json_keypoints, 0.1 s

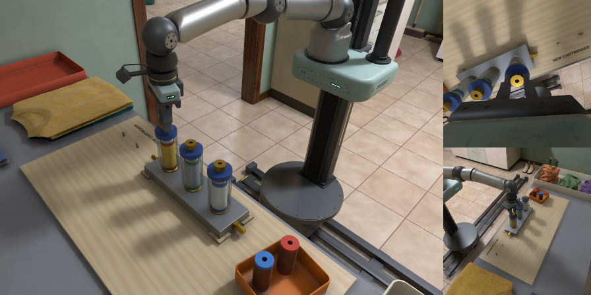R 779 7 188, 3 -1 -100, -31 -95 0, 25. Base. Camera 1173 619 688, -54 -56 -63, -73 69 1
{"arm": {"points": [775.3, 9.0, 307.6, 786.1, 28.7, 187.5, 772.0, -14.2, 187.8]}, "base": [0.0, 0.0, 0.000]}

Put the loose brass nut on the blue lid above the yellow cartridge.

{"arm": {"points": [776.0, 7.5, 306.6, 791.8, 19.7, 186.9, 766.5, -5.5, 186.4]}, "base": [0.0, 0.2, 0.000]}
